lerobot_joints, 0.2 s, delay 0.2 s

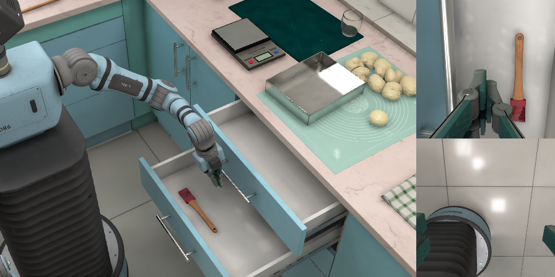R joints 34 0 81 0 -115 0, 454 -212 140, 0 0 -100, 0 -100 0, 120. L joints 10 52 96 42 -98 3, 365 484 167, 12 18 -98, 1 -98 -18, 0. Torso joints 271. Camera 1342 -170 1614, -58 37 -73, 53 85 1
{"right_j1.pos": 33.8, "right_j2.pos": 0.0, "right_j3.pos": 81.4, "right_j4.pos": 0.0, "right_j5.pos": -115.2, "right_j6.pos": 0.0, "right_grip.pos": 100, "left_j1.pos": 10.5, "left_j2.pos": 51.9, "left_j3.pos": 96.5, "left_j4.pos": 42.0, "left_j5.pos": -98.0, "left_j6.pos": 2.9, "left_grip.pos": 0, "t1.pos": 270.7}

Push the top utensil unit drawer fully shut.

{"right_j1.pos": 33.9, "right_j2.pos": -0.3, "right_j3.pos": 81.3, "right_j4.pos": -0.5, "right_j5.pos": -115.2, "right_j6.pos": 0.0, "right_grip.pos": 100, "left_j1.pos": 11.4, "left_j2.pos": 56.6, "left_j3.pos": 84.6, "left_j4.pos": 44.1, "left_j5.pos": -89.5, "left_j6.pos": -5.7, "left_grip.pos": 0, "t1.pos": 270.8}
